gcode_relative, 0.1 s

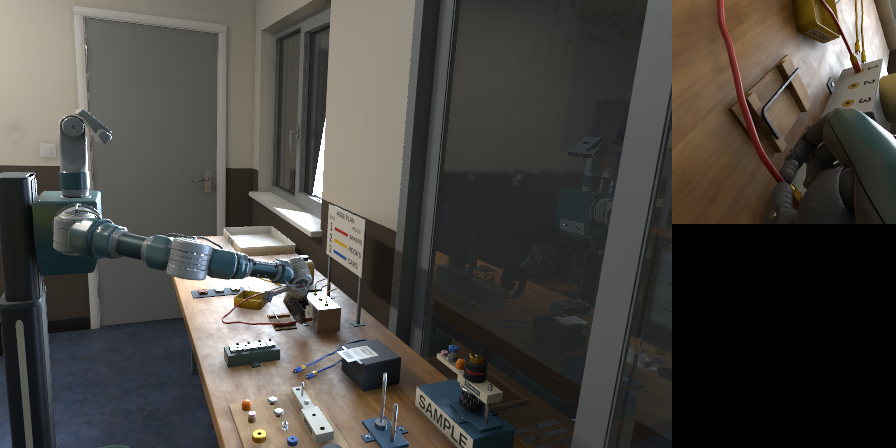R 680 -227 31, 38 -5 -93, -9 99 -9, 0, tips 18 37 107, 19 53 108, 7 45 63, -10 43 56, -22 42 51. Base. Camera 192 -1567 653, 39 90 -20, 92 -39 5

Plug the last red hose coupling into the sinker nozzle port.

G91 G1 X2.1 Y-0.3 Z1.4 A0.4 B-1.7 C0.1 S0.0
